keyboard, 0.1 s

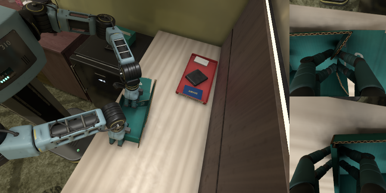R -84 644 196, 0 100 1, 24 -1 97, 10, tips 18 -16 128, 19 10 126, -19 11 126, -19 -15 129. L -31 633 362, 2 100 -7, 28 6 96, 0, tips 19 -1 128, 19 -15 130, -19 -8 127, -19 6 126. Base. Camera 1534, 4 84 54, 100 -4 0

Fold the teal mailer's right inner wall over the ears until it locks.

R> z29 thumb 0 -3 1 index 0 5 1 middle 0 6 1 ring 0 -3 0
